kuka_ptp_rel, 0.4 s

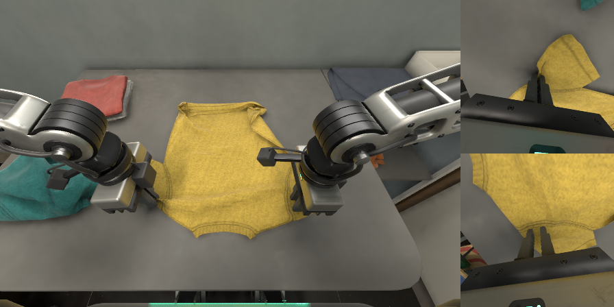R joints 107 41 -122 138 -97 67 5, 276 -140 794, 0 0 -100, 100 0 0, 14. L joints 108 55 -125 140 -98 61 173, 281 165 795, 0 -14 -99, 100 0 0, 4. Torso joints 307. Base. Head 0 53. Camera 114 0 1172, 61 0 -79, 0 -100 0

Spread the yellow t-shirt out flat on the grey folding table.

R: PTP_REL {A1 0.54, A2 0.27, A3 0.40, A4 0.25, A5 0.67, A6 0.26, A7 -0.23}
L: PTP_REL {A1 -0.43, A2 0.09, A3 0.45, A4 0.00, A5 -0.11, A6 0.28, A7 0.03}
L: GRIP(5.5)
